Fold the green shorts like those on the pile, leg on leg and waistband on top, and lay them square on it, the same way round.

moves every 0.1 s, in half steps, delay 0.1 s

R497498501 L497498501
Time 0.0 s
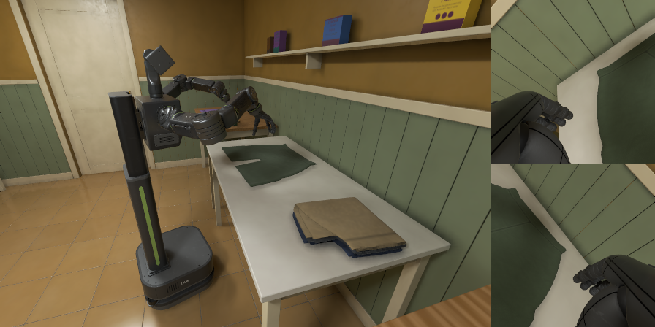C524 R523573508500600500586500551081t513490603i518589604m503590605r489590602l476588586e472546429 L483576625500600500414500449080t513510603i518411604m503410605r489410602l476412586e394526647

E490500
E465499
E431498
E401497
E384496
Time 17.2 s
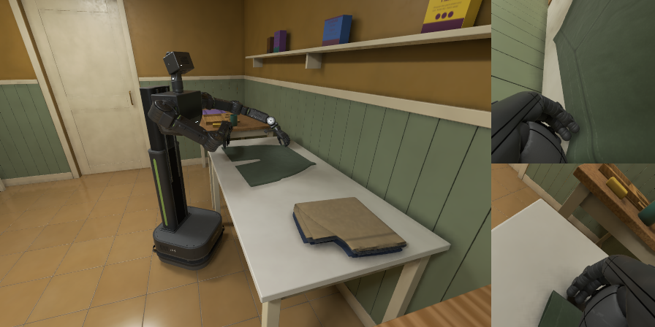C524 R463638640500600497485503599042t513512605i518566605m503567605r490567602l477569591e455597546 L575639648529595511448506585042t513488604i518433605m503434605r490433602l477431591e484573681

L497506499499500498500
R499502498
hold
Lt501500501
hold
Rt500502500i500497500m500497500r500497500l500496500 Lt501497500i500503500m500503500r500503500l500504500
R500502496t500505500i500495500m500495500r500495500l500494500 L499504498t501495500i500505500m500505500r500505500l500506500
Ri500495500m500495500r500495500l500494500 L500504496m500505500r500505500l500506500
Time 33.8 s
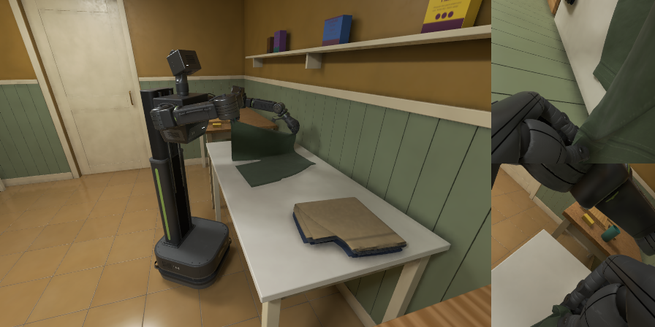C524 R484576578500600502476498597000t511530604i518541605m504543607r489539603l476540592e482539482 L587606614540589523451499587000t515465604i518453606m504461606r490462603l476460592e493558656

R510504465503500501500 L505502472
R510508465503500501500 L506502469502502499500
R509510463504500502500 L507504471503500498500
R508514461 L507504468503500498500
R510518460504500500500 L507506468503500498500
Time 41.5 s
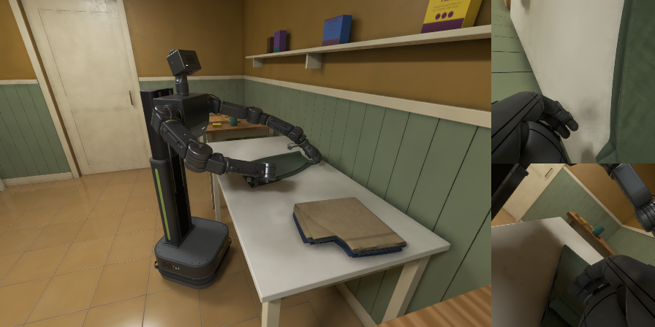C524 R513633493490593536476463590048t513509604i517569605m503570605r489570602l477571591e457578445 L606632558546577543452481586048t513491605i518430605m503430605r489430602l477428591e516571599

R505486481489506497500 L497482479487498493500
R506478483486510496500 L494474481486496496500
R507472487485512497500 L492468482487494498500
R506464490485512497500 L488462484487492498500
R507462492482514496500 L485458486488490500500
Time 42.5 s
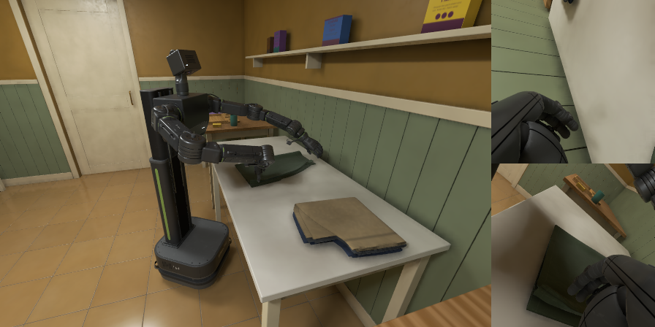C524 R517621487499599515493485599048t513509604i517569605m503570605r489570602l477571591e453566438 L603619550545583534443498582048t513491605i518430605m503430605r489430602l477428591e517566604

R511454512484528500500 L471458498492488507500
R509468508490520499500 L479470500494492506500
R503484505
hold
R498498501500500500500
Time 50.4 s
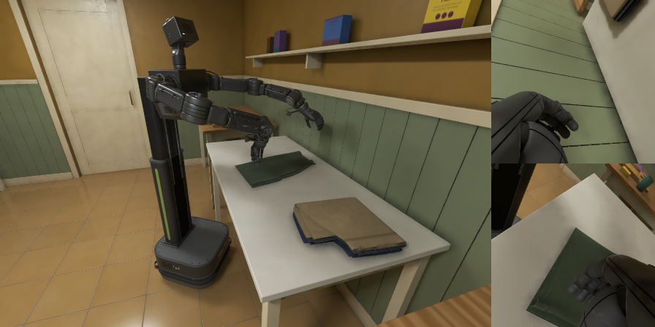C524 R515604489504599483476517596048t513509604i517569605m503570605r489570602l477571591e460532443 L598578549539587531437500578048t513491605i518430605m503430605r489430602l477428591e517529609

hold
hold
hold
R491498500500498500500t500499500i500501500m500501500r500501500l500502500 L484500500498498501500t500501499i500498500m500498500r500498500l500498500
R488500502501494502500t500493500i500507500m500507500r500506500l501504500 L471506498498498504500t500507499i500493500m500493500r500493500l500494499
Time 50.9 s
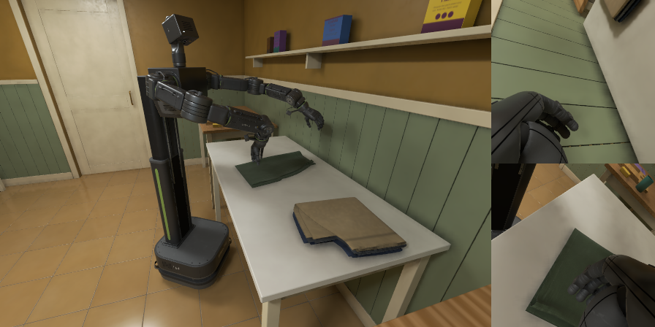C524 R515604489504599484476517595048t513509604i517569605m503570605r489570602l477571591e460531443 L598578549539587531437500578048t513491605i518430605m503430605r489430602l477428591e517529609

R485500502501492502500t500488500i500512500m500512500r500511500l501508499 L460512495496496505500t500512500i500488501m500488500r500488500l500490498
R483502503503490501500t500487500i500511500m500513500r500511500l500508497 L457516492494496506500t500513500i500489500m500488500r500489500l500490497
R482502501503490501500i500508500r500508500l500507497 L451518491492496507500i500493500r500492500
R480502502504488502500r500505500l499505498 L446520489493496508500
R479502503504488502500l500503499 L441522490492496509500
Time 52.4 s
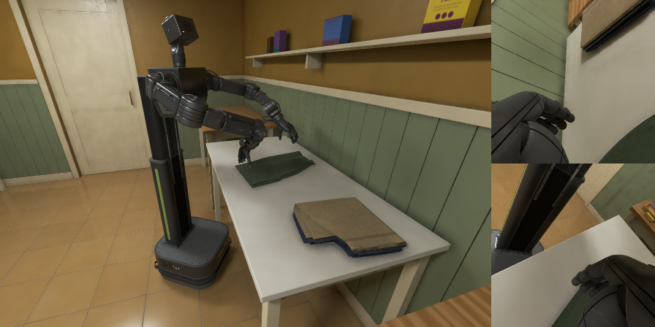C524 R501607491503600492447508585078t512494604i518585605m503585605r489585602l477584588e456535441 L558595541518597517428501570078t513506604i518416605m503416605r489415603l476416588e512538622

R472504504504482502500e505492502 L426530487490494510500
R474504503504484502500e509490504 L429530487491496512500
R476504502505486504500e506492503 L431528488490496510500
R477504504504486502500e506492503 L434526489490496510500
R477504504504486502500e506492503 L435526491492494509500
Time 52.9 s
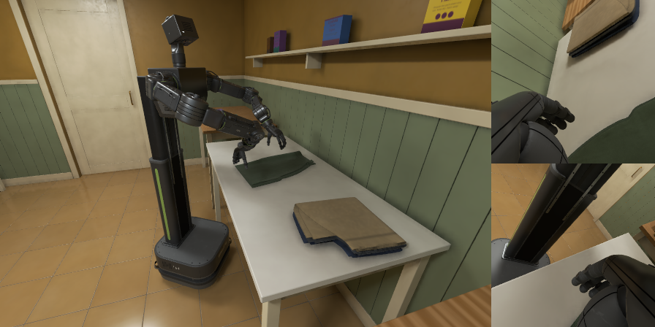C524 R496608492502600496437504577078t512494604i518585605m503585605r489585602l477584588e456533440 L542602538510599509426501567078t513506604i518416605m503416605r489415603l476416588e510544624

R477504504504486502500e507496505 L440524491492496509500
R479504503504488502500e504496502 L442524491492496509500
R480504502504488502500e504498502 L447522491493496508500
R483502503503490501500 L451518491494496506500
R485502502503490501500 L457516492494498506500
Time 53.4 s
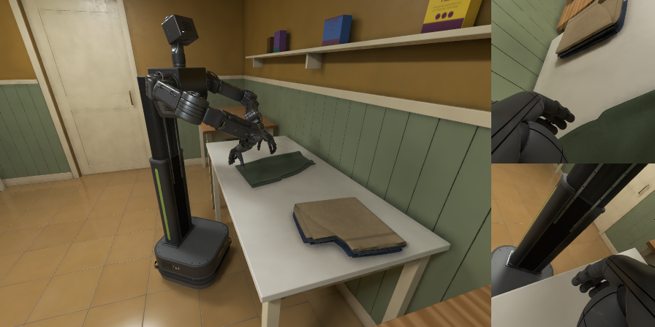C524 R491609493501600499429501570078t512494604i518585605m503585605r489585602l477584588e457532441 L529607535503600503423500564078t513506604i518416605m503416605r489415603l476416588e507550624

R487502501501492502500 L464514493494498506500
L476510498
R495500503
L496500500
hold
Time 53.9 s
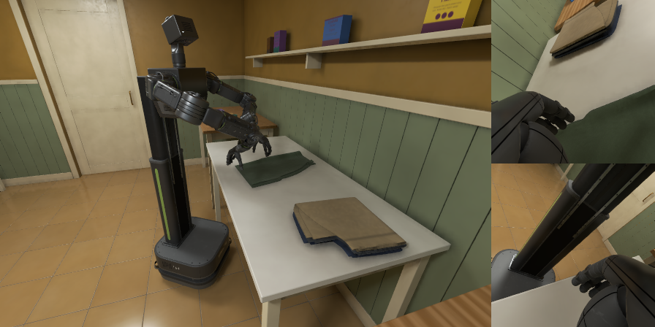C524 R489610493500600500426500567078t512494604i518585605m503585605r489585602l477584588e457532441 L523610534500600500422500563078t513506604i518416605m503416605r489415603l476416588e506553624

hold
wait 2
B501499502
L498498501 B502495509
B505490518
B508485528
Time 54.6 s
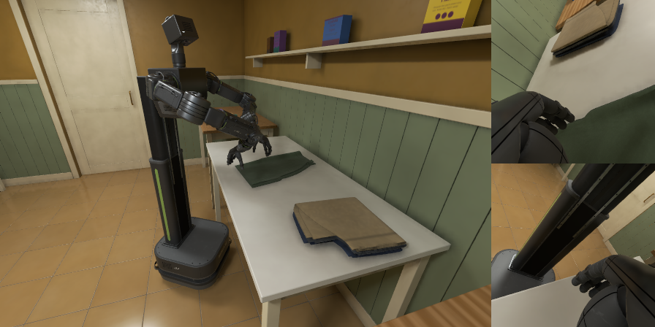C524 R491610493500600499425500566078t512494604i518585605m503585605r489585602l477584588e458532440 L523610535500600500421500562078t513506604i518416605m503416605r489415603l476416588e505553624

B510481537
B513477546
B515473553
B517469560
B519466566
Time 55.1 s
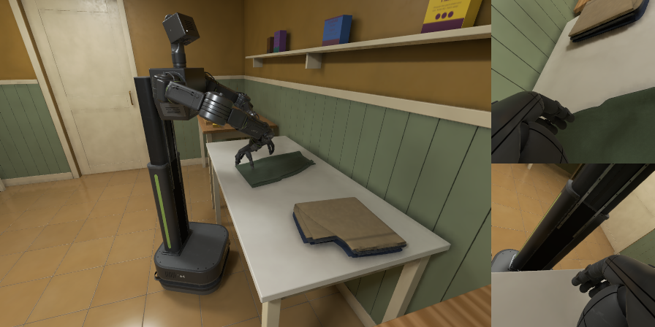C524 R503610494500600500415500553078t512494604i518585605m503585605r489585602l477584588e477532437 L528610541500600500412500548078t513506604i518416605m503416605r489415603l476416588e497553626

B521463572
B522461576
B523460579
B524460580
R498498500 B525459580
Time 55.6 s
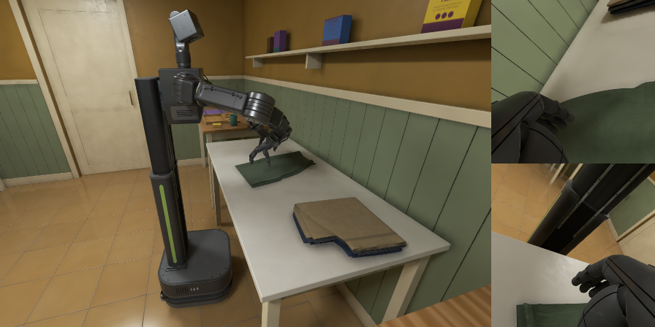C524 R523610500500600500404500527078t512494604i518585605m503585605r489585602l477584588e513532438 L534610552500600500402500521078t513506604i518416605m503416605r489415603l476416588e480553625

B524459580
B523460579
B522462575
B521464571
B519467566
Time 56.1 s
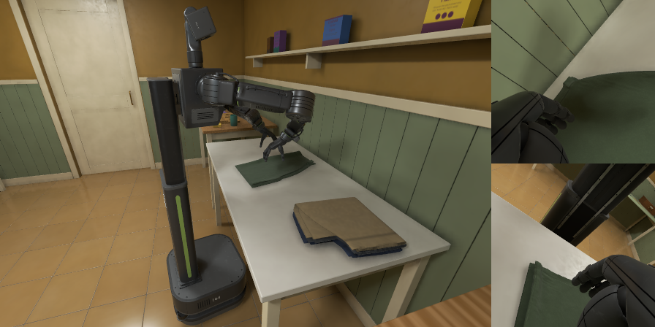C524 R541610511500600500400500498078t512494604i518585605m503585605r489585602l477584588e550532450 L537610565500600500400500492078t513506604i518416605m503416605r489415603l476416588e463553619

B517470560
B515473552
B513477544
B510481536
B507486527
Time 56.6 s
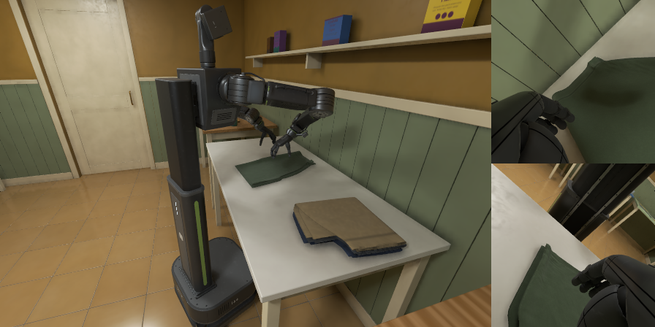C524 R551610523500600500403500477078t512494604i518585605m503585605r489585602l477584588e574532465 L536610574500600500404500472078t513506604i518416605m503416605r489415603l476416588e453553612

B505491518
B502496508
hold
hold
hold
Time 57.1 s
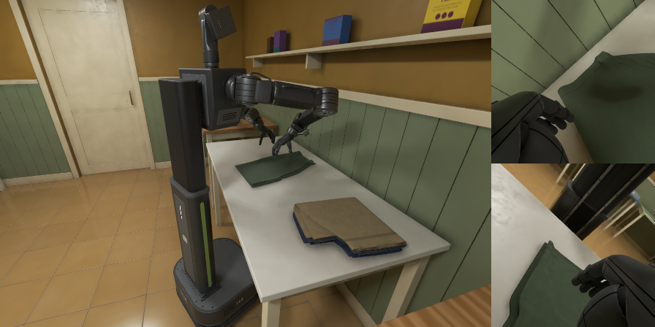C524 R553610526500600500404500473078t512494604i518585605m503585605r489585602l477584588e580532470 L536610576500600500405500468078t513506604i518416605m503416605r489415603l476416588e450553609

hold
hold
R498508499 L498508499
R498518499 L496518498
R496530498500498500500 L496530498
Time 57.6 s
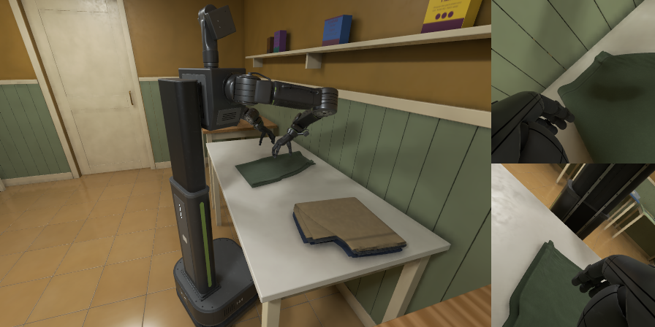C524 R553611526500600500404500473078t512494604i518585605m503585605r489585602l477584588e580532470 L536611576500600500405500468078t513506604i518416605m503416605r489415603l476416588e450553609

R498536499 L497536496
R498540499500498500500 L497540496501500498500
R497544501500496500500 L497544496
R497546501 L496548498501498498500
R497550501502496501500 L496550498
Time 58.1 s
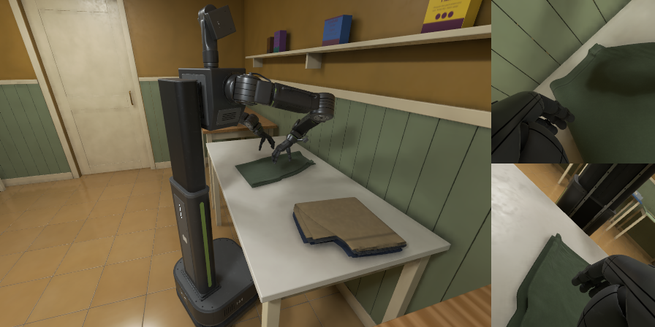C524 R553620526500600499404499471078t512494604i518585605m503585605r489585602l477584588e578537473 L535620576500600500405500468078t513506604i518416605m503416605r489415603l476416588e450558607

R498548499e489528519 L497548496
R498548499502498501500e489526521 L497546496501500498500
R498544499500498500500 L497544496
R498540499500498500500 L496540498e504514489
R498534499500498500500 L496536498e506512489
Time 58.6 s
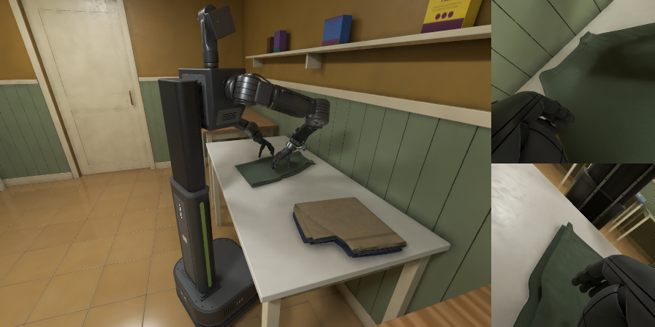C524 R553631526499600499405499469078t512494604i518585605m503585605r489585602l477584588e576544476 L535631575501600501406501467078t513506604i518416605m503416605r489415603l476416588e450563604

R498528499 L498530499e505510491
R498524499 L499524497e505510491
R498520499 L499520497e504510493
R498516499 L498516499e503508495
R496512498 L498512499e500506496
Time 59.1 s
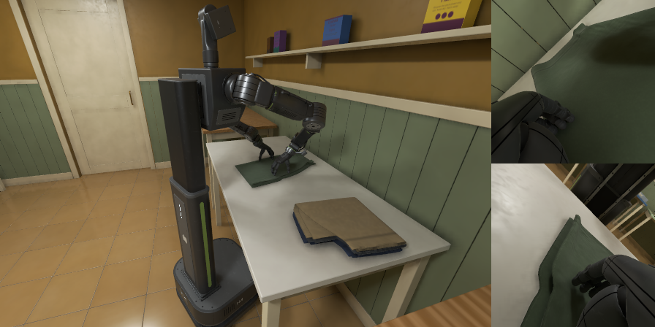C524 R553637526498600500405498469078t512494604i518585605m503585605r489585602l477584588e574548479 L535637575501600501406501467078t513506604i518416605m503416605r489415603l476416588e451566602

R498510499 L498508499e502504496
R498506499 L498506499e502502496
R498504499 L498506499e501502498
Le501502498
hold
Li500499500
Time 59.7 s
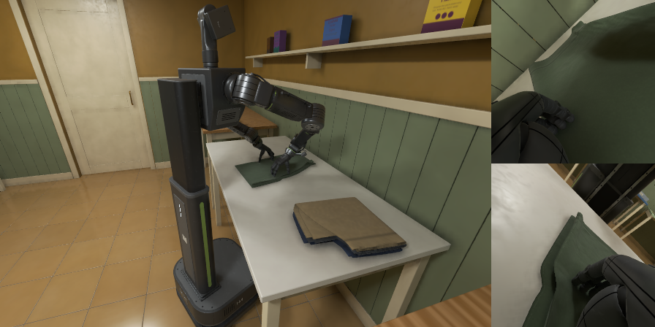C524 R552638526499600500405499469079t513493604i518584606m503584605r489585602l477584588e573549479 L535639575501600501406501467078t512506604i518415605m503416605r489415603l476416588e451566601

Rt500502501
Rt500504500i500498499m500497500r500497500l500498501 Lt500496501i500503500m501503501r500501500l500502501
Rt500509500i500492500m500491500r500491500l500493503 Lt500491500i500509500m501509500r500507500l500507503
Rt500512500i500488500m500487500r500488500l500490504 Lt500487500i500512500m500512500r500511500l500511503
Rt500513500i500487500m500487500r500488500l500491503 Li500512500m500512500r500511500l500511502
Rt500514500i500488500m500488500r500488500l500492501 Lt500487500i500512500m500512500r500511500
Rt500514500i500490500m500489500r500495500 Li500507500l500503500
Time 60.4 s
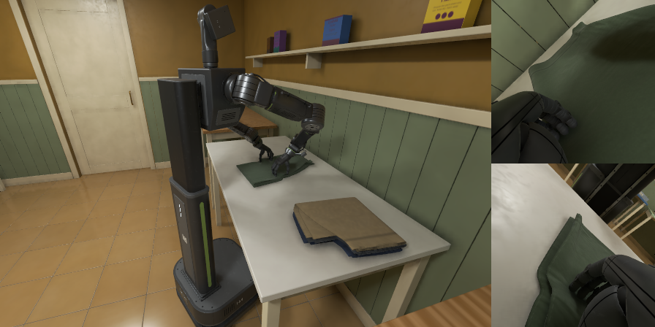C524 R552638526499600500405499469058t512502604i518572605m503573605r489571602l477573592e573549479 L535638575501600501406501467058t512498604i518427605m503426605r489427603l477429592e451566601

Rt501516500m500497500r500496500l500496500 Lt501483500i500507500m500503500
Rt502529495i500486498m500494499r500497500l500495500 Lt502469495i500514498m500506499r500504500l500503500
Rt504538489i500480496m500490498r500495500l500494500 Lt504461488i500520496m500510498r500504500l500504500
Rt504532488i499481495m500488498r500493500l500493500 Lt504466487i499520495m500512498r500507499l500507500
Rt501513495i500488497m500491499r500491500l500491500 L498502499t502485494i499513497m500510499r500509500l500509500
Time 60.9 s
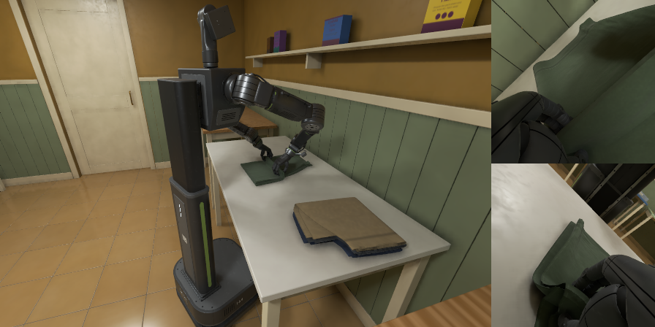C524 R552639526499600500405498469009t514536599i518556604m503559603r489563602l477564592e573549479 L535639575501600501406501467012t514465599i518444604m503438604r489436603l476434592e451567601

Rt500500501i500492499m500495500r500491500l500491500 L498502499500498500500t500498501i500507499m500506500r500509500l500509500
Rt500496503i500494500m500497501r500493500l500493500 Lt499503502i500504500r500507500l500507500
Rt499494503i500496500r500495500l500496500 Lt499504502i500503500m500503500r500506500l501505500
R501504498t499494503i500497500r500495500l500497500 L497504501500500500500t499505502i500501500
Rt499495502i500498500l500497500 Lt499505502i500500501m500501501l500502500
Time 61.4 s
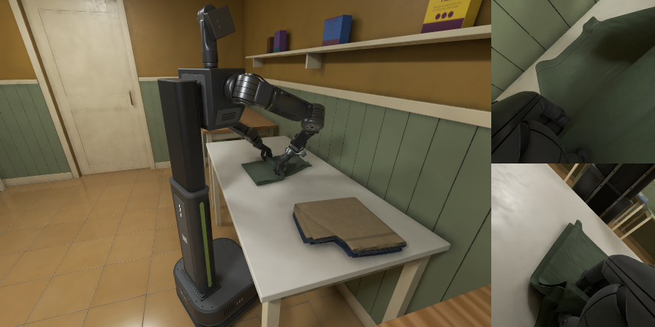C524 R552638526498600500405498469009t514532602i518553604m503554604r489553603l477553592e573549479 L535639575502600501406502466010t514468601i517447604m503444604r489446603l477446592e451567601

Rt499496502m500500501r500496499 Lt499505502
Rt499496501i500499500 Lt499505502i500499501r500502499
L498504499l500501500
Rt499496501r501497499l500499500 Lr500502500
Ll500501500
Ri500500501
R503504499500500500500t500496501
Lt499503501
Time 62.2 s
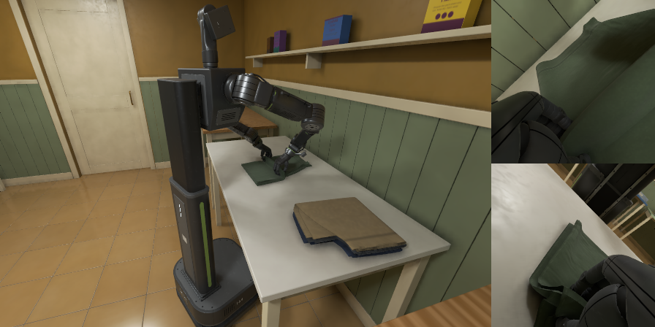C524 R552638526498600500405498469013t513528603i518552605m503554605r490551603l476550592e573549479 L535638575502600501406502466015t513473603i517446605m503444605r489449603l476448592e451567601

hold
Rr500497500 Lr500501499
Rt500501500i500498499m500499500 Lt499500500i500501500m500502500l500501500
Rt501511497i500493498m500496499 Lt501489496i500507498m500505499
Rt502523491i499487495m500493498 Lt502477491i500513496m500508498r500501500
Rt504530484i499482492m501491496r500498499 Lt504470484i500517493m500510496
Rt504528485m501492497r500497499l501499500 Li500516493r500502500l500501500
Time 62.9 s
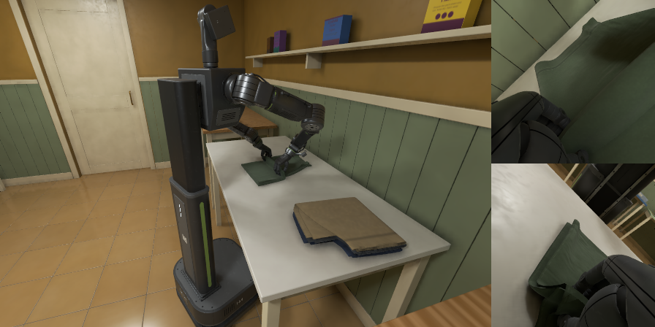C524 R552638526498600500405498469005t513532602i517550604m503550604r490550603l476550592e573549480 L535638575502600501406502466007t513467602i517449604m503447604r489449602l476449592e451567601

Lt504474485i499517493m501509497r501503500l500502500
Ri501483493m500492497l500498500
Rt504527485i501482493r500496499l500498500 Lt503474485m501509497r500504500
Rt504527485m500491497l500498500 Lt504473485i500518493l501502500
Rt502528485r500495499l500498500 Lm500509497
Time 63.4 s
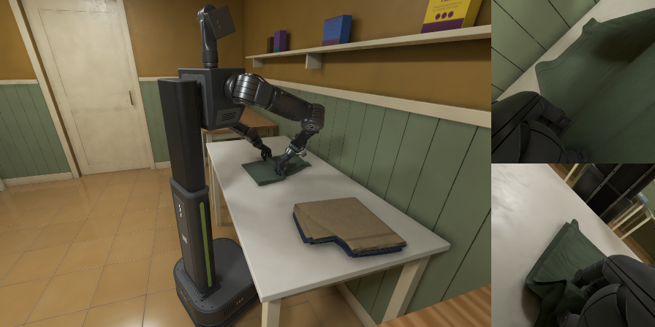C524 R552638527498600500405498469004t516532602i525548604m504550604r489548603l477548592e573549480 L535638575502600501406502466004t514466602i518450605m504449604r489451603l477451592e451567601

Rt502529484m500490496l500497500
Lt502472484i496518492m500509497r501504499l500501500
Rt502530484r501496499 Lt502471484m501509497
hold
Ri492483493
Lm500510496l500501500
Ri494480491r500496499l500499499
